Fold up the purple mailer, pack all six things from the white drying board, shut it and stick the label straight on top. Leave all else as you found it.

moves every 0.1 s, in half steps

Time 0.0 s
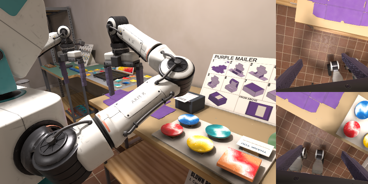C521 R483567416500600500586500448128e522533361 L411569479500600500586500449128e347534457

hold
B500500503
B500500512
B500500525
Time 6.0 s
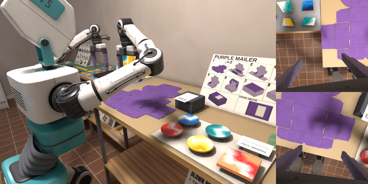C521 R486567476500600500570500429128e510533415 L433569555500600500570500429128e364534549

B500500472
B500500481
B500500490
R497500501 L498500499
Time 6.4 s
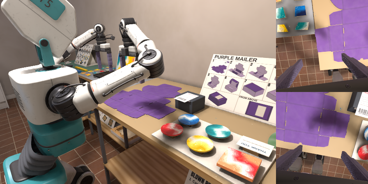C521 R489567472500600500566500425128e509533408 L439569553500600500567500425128e371534551

hold
hold
hold
R496502501501502504460 L504502495497498497460
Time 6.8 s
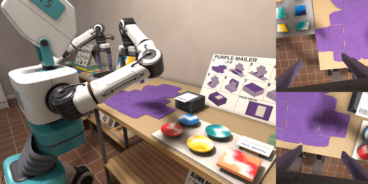C521 R488567472500600500566500425128e509533408 L439569552500600500567500425128e371534551

R469506499511516526460e508496461 L518508470480488483460e474502504
R442508497520530548460e518504424 L533512443460476468460e447506509
R430496497521538559500e523526421 L537500430450470465500e442520511
R429484499516540564460e520542431 L537488430445468468500e448536513
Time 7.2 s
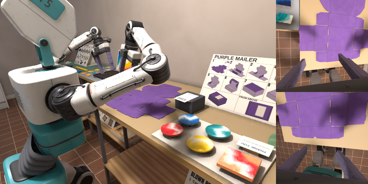C521 R476567472467593517542530414088e512535396 L445570540523593473575465444097e362536553

R433470500511540564460e517552438 L537474434442466471460e455544511
R439456500509542564460e512554441 L534460439441464475460e455544509
R447444502505540564460e507542439 L530446444440464479460
R456436505502538568460e502536442 L530438453439466481460
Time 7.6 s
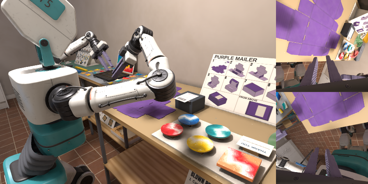C521 R464557472436568537495545411011e515545382 L452560527549569447576436488018e353545554

R468428507498538566479 L528432463438466485473
R481424509496538566500 L525424472437468487500
R490418512495536568500 L522420484437468488500
R502416513494532567500 L524420491435470492500
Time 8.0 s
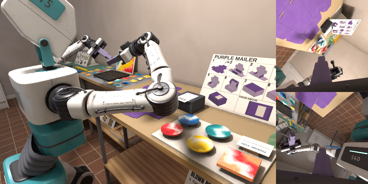C521 R460540474424532556451528417000e514552371 L458544522569535437567436538000e345551554

R516412524491530568500 L528418492437476495500
R527410536490528570500 L532416491436480497500e496504499
R537410541489524570500e499506496 L536418492437482501500
R548412542489522570500e500500500 L536422499436482503500
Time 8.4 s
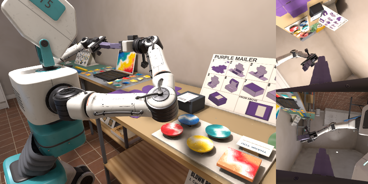C521 R467519482429498570431488429000e513554367 L465525521579504439558464573000e343552554

R558420541489522570500 L534430506436484503500
R571432541486522571500 L533440515437486506500
R580442538486520571500 L531448520436486509500
R585452535486518571500 L529458528436486511500
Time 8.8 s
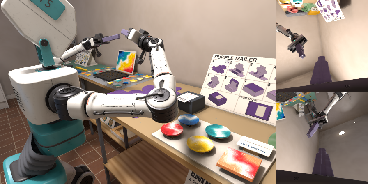C521 R483505491449472581439444443000e514555368 L473512524586482452550508586000e345552554

R592464533486516571500 L530470532437486514500
R599476533484516570500 L530482537437486514500
R602490528484516570500 L528492538436488516500
R601500525484516570500 L527504540438488518500
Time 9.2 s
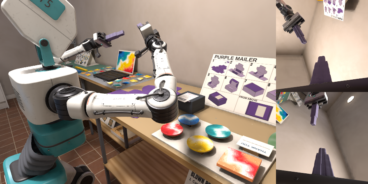C521 R505501497477462590474414457000e514556368 L479509533592475472538554575000e345550554

R602516524484516570500 L528516538439486521500
R601526519486514571500 L526528538438486523500
R600540517486514571500 L522540536438488523500
R594552513484514570500 L519552533440488525500
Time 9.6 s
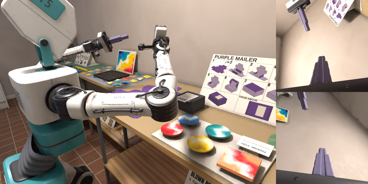C521 R527508502507469595521408468000e513554367 L485517541598483491519588543000e345543553

R587564511484514572500 L516562528441486528500
R580574506484516572500e498484499 L512570523442484530500
R571584501482516570500 L508582515442484532500e502454486
R561592500482514570500 L504588508444484533500
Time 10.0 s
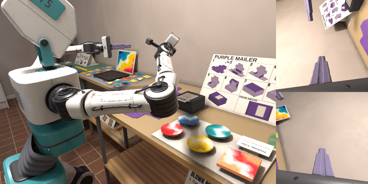C521 R543523503527488595560424473000e513550366 L487530545600502505498600506000e345533550

R548596509484514570500 L504592489447486534500
R534600519482514570500 L506592468449488536500
R517602526480512571500 L504594449452490539500
R501602532480512571500 L499592437456490541500
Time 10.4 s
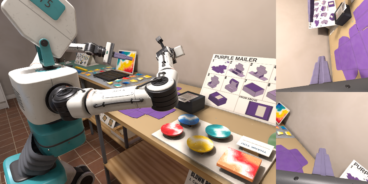C521 R550548507535522591591468473000e514548372 L487553537593535507470588463000e350523547

R483602534478512571500e508488555 L490594426461492544500e545462483
R468604534476512570500e505490556 L478596418464492549500
R451600529475512567500e504494560 L465594411467490551500
R437598526471512566500e501496563 L453590408471490552500
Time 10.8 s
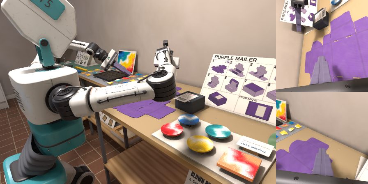C521 R544568513525550583594508467000e515547384 L483572521577564501449563442000e360515543

R421590524467512565500e498494573 L436584409476490555500
R406584519465510564500e495498570 L423578411480490559500
R392574510461510563500e490498570 L408570412487490561500
R382564503457508562500e486498577 L395562419493490563500
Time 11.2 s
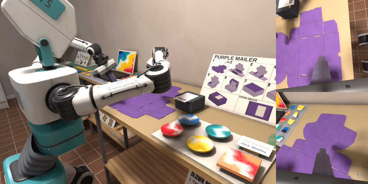C521 R524587517499576565577542452000e514546400 L466589502543590495434527430000e372509537

R372550495454506559500 L382548429501490563500
R373544491456506553500 L383542440506492561500e556478457
R411560491468504534500 L418558462506494542500e554494469
R458576493484500516500 L461574484502498521500e547512490
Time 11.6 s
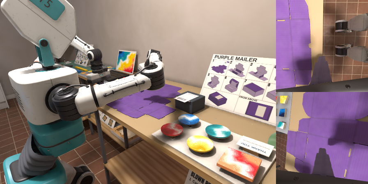C521 R498601516469587539556550434000e511548415 L442603489502600500433502425000e383505529

R488552498 L487552496500500508500e530514499
R498518499 L496518499
hold
hold
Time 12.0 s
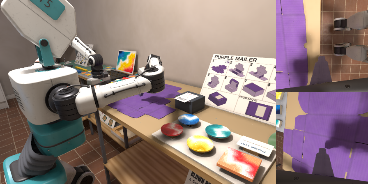C521 R497605516468587538556550434000e511551415 L441608488500600500433500425000e387507529

L502500501500500500500
hold
R500510500
R499530502
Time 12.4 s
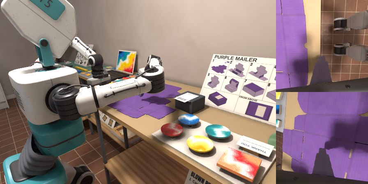C521 R497607516468587538556550434000e511552415 L441608488500600500433500425000e387507529

R497544501 L502500501
R497548501
R489536496
R468518490e504498493 L499502502500498500500
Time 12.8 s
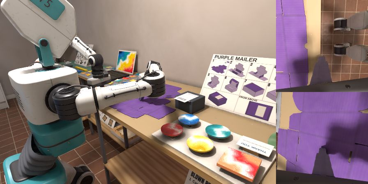C521 R496613516469586540556551434000e512556414 L441607488500600500434500425000e387507529

R448518484
R441518481 L501502503
R454520486495498503500
R479522493
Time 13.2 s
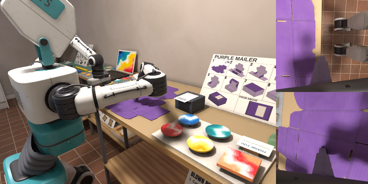C521 R487614513469586540556551434000e513554411 L441608489500600500434500425000e388507529

R492522498
hold
hold
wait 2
L501500503
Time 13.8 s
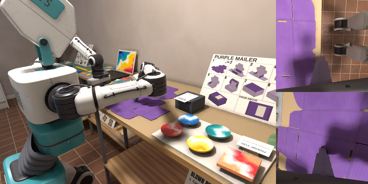C521 R487614513468586539556551434000e512554412 L441608489500600500434500425000e388507529

hold
hold
hold
L500520508500502500500
L499538516500506500500
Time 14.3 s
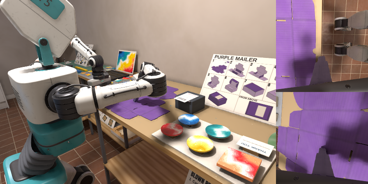C521 R487614513468586539556551434000e512554412 L441611490500600500433500426000e388507530

L499540516
L502530513500502500500
L507516513
L513506512
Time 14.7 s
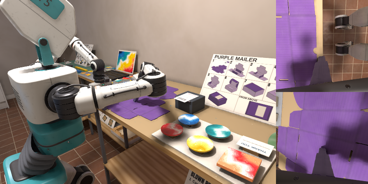C521 R487614513468586539556551434000e512554412 L442615492500600500432500427000e390511532

L513506512
L510504509
L506498506
L506488506
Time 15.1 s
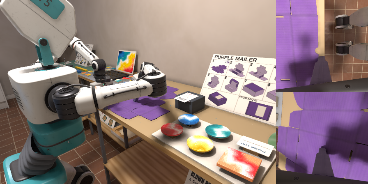C521 R487614513468586539556551434000e512554412 L442615493499600500432499427000e390511532

L508472507506500494500e481480488
L513460511511500485500e471466478
L519452514515500480500e466458475
L520454515518500476500e469456471
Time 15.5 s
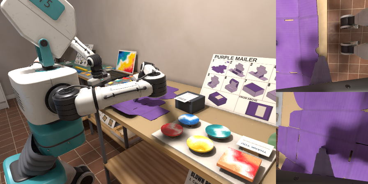C521 R487614514468586539556551434000e512555412 L444607495510599508432512428000e385506529

L504478501515498480500
L484510484508496488500
L476544482497492501500
L485558489490488512500
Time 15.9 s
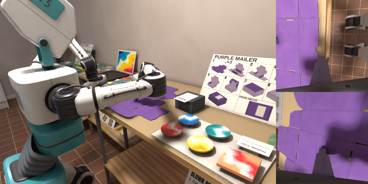C521 R487614514468586540556551434000e512555412 L442609492515598512435519426000e384501525

L493542496491492510500
hold
hold
hold
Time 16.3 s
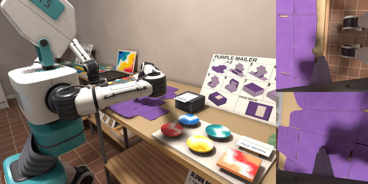C521 R487614514468586540556551434000e512555412 L441614492511599509437514423000e387504526

L510504509
L515506517
L512504514e502502501
L510500509503500497500
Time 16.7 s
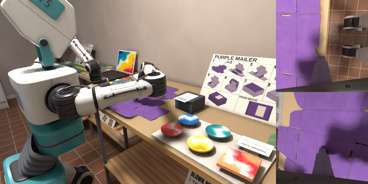C521 R487614514468586540556551434000e512555412 L442615494511599508438513423000e388505527

L512484508510494482500
L519466514517488467500
L529454520513482460500
L536452524501480458500e447486509
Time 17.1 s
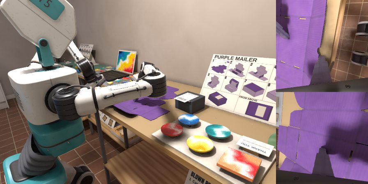C521 R487614514468586540556551435000e512555412 L445609495528594518448531420000e382497521

L545460529482474463500e440522552
L550472535465468472500e443556581
L555482538456466488500e458570581
L553492538451464501500e481564561
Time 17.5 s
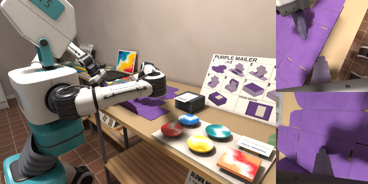C521 R487614514468586540556551434000e512555412 L455602501544590505473518405000e370507536

L552504535456458505500e507548538
L551514533462452509500e528532519
L545526529467448513500e539522508
L535528522471448514500e540516500
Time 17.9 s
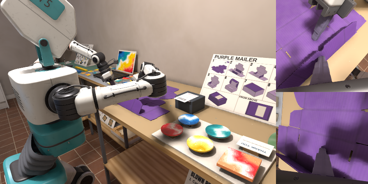C521 R487614514468586540556551434000e512555412 L466604508538592491512485402000e374515541

L505504497481454507500
L474476475494460500500
L457472463503468497500
R493518496 L456480465509474497500e482452465
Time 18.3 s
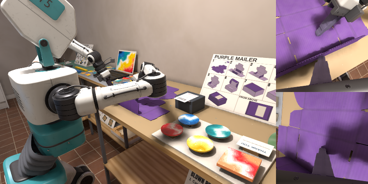C521 R487614514468586540556551434000e512555412 L460601503539592498539482410000e373508536

R493508496 L456482474511478499500e482464471
R494492494 L457476489506480502500e474468475
R495468488497500497500 L460466508498474506500e464480487
R501444484496502492500 L464460522491466508500e462502509
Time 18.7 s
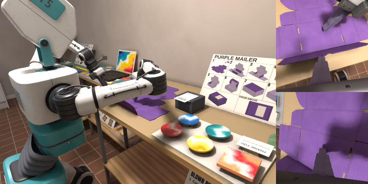C521 R487609512470587538557549433000e512553412 L451594502537593508556484419000e367502531

R504442468494504486500 L472474529488460505500e466514521
R506450454491506481500 L477494533487454500500e476518522
R507454445490506478500 L482502532488450498500e479518519
R507454445490506478500e493444475 L482502532489450496500e480512510
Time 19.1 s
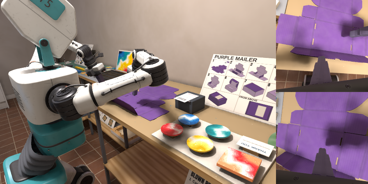C521 R488597501485593533560536428000e512541406 L446592509534594511581477445000e361505535

R506458447490510480500e491446476 L480502531489450496500e481516515
R504462447491518482500 L482500530489450496500e481514513
R502474448493530487500 L482500530490454497500
R499482451495540494500 L483500528490458497500e483510507
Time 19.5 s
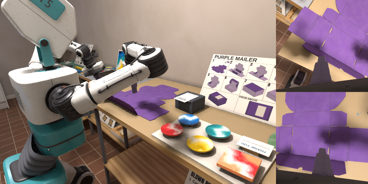C521 R489590490502596529549525416000e511531399 L442592516532594515594472480000e356508537

R494492458498546499500 L485500522492464498500e487520515
R492500464501550503500 L488502519494468498500e493514510
R494504467503552505500 L490502518494472498500e492504504
R493504468503550505500 L491500516494474498500
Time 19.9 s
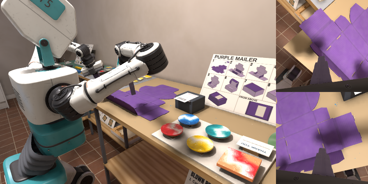C521 R487590482511595528514527405000e509527394 L439592520529594517595470504000e353511539

R493506468503550505500 L489500515494474498500
R493506468505552506500 L489500515494474498500e489512507
R491504468505552506500 L491500516494474498500e492520512
R491504468503550505500 L490502518494474498500e493514510
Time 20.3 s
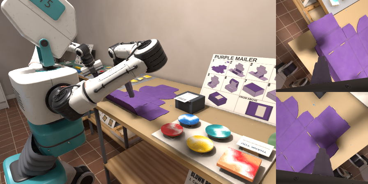C521 R486591476517595527480530407000e508524391 L437592523527594518592469522000e351513541

R494506467503550505500 L488502517494474498500
R494506467505552506500 L489500515494474498500
R492506466505552506500e490482493 L491500516494474498500
R491504468503546505500e489480496 L491500516494476498500
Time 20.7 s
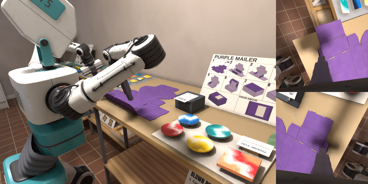C521 R484592468523595522445531423000e507520389 L435592527525595519585469542000e349514542

R493502481501528503500 L493500508496486499500
R499502496499510502500 L497500501500496500500
hold
R500500500
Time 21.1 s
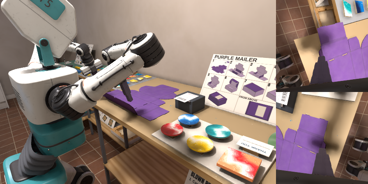C521 R483592466524595519435530431000e506519389 L434592528524595519582469548000e349514542

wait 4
L498500499
hold
hold
hold
R500500500500500500516 L500500500500500500516
hold
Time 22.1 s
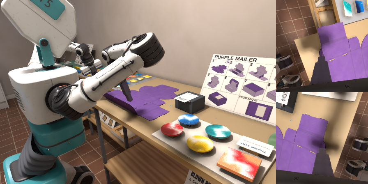C521 R483592466524595519435530430000e506519389 L434592528524595519582469548000e348514542

hold
hold
hold
hold
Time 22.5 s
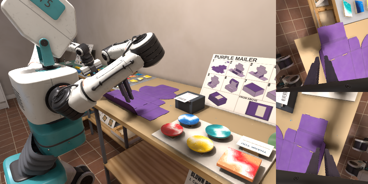C521 R483592466524595519435530430016e506519389 L434592528524595519582469548016e348514542

R499512502502502501500e494490500 L502512501
R497532503502504501500e470454503 L505530504
R496544505500504500500e431408514 L506542508
R503542503500500500500e421408517 L506542508500506500500
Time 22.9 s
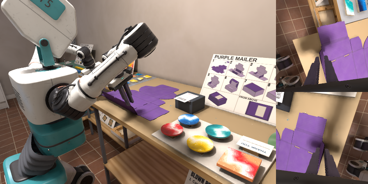C521 R483598466524595519433530432016e498508391 L435598529524595519582470548016e351516543

R511534506497484497500e468466515 L508538509505520504500e514522517
R512526508492462493500e510512514 L512528508510538507500e513530519
R512512508485440489500 L512512508515560511500
R510498509481426486500 L512498508519574514500
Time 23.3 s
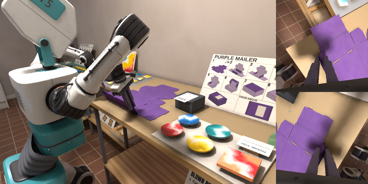C521 R485604468524595519456528415016e496506394 L437604531524595519594472520016e353521546

R513490519480422483500 L520490509519576514500
R517488526480422483500e507510513 L529488509518574516500e523496499
R513488531480420485500e505510516 L532488506520576517500e530490497
R508488536480418485500e505512523 L534490498520580517500e532494498
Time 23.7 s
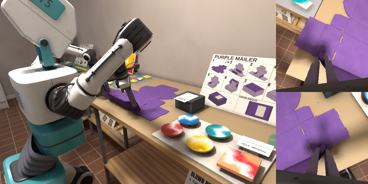C521 R488601472525595519508517402017e498509396 L442601532524595519593483468017e358520546

R503490539480418483500e504512528 L538490493520582515500e535496496
R497492537482420484500e504510528 L535492488520580515500e535498496
R493494536484420484500e505512525 L533494483519580512500e530500499
R489494536486418485500e507514519 L531496480516582509500e521504500
